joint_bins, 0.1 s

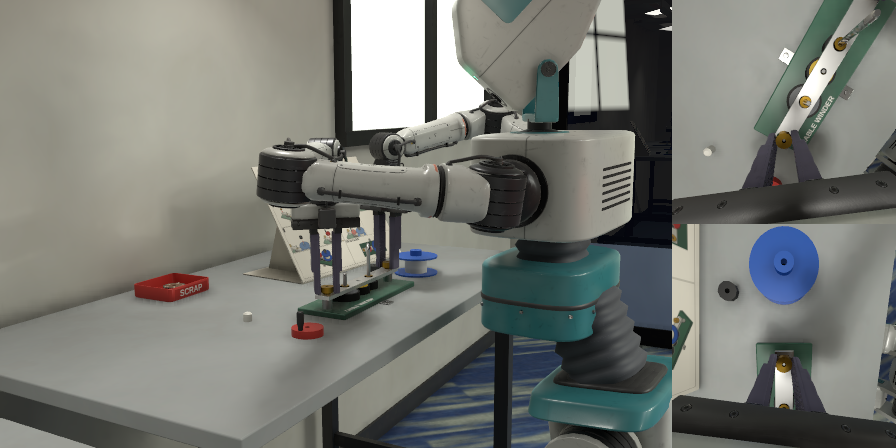R joints 113 28 -110 98 -72 79 159, 455 -109 55, 0 0 -100, -100 6 0, 25. L joints 98 39 -91 106 -82 92 -159, 433 150 55, -1 0 -100, -73 -68 0, 25. Torso joints 288. Base. Camera -409 1271 394, 58 -80 -15, -81 -59 -2

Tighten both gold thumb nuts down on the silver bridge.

128 128 128 128 128 128 128 0 128 128 128 128 128 128 128 0 128 128 128 128
